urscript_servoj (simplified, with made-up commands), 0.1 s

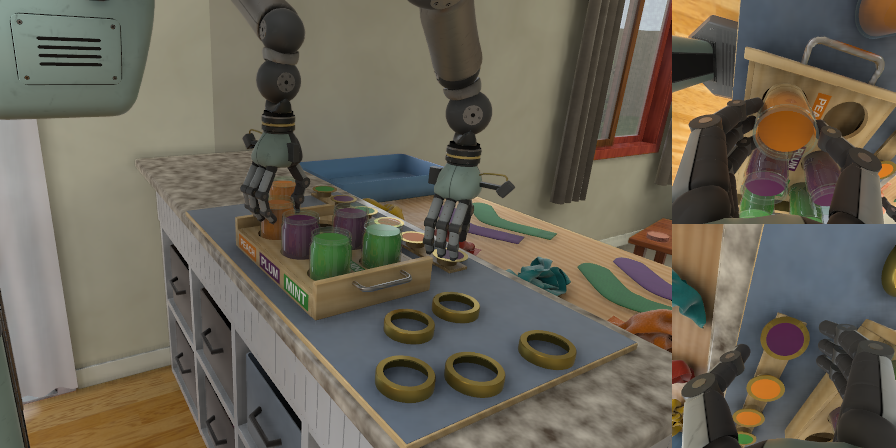R joints 92 7 -127 56 -61 21 -59, 649 -124 62, -1 -1 -100, -92 -39 2, 80, tips 0 -50 145, 23 47 147, 0 48 147, -23 47 146. L joints 99 21 -118 121 -65 -4 16, 394 82 100, 0 0 -100, 99 16 0, 62, tips 0 42 145, 23 -31 146, 0 -38 147, -23 -28 146. Torso joints 841. Camera -21 -736 399, 52 78 -34, 84 -54 4
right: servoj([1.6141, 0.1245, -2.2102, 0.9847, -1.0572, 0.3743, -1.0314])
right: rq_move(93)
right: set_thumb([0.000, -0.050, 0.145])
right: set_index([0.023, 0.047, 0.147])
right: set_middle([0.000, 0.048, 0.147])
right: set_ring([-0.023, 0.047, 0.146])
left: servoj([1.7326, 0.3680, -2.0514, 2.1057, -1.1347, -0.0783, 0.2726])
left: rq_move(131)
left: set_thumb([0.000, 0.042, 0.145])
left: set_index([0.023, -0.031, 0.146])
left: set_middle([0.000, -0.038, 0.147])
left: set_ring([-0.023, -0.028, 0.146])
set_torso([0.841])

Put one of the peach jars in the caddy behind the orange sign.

right: servoj([1.6137, 0.1230, -2.2109, 0.9821, -1.0575, 0.3760, -1.0324])
right: rq_move(95)
right: set_middle([0.000, 0.047, 0.147])
left: servoj([1.7283, 0.3683, -2.0547, 2.1041, -1.1320, -0.0853, 0.2714])
left: rq_move(128)
left: set_index([0.023, -0.032, 0.146])
left: set_ring([-0.023, -0.029, 0.146])
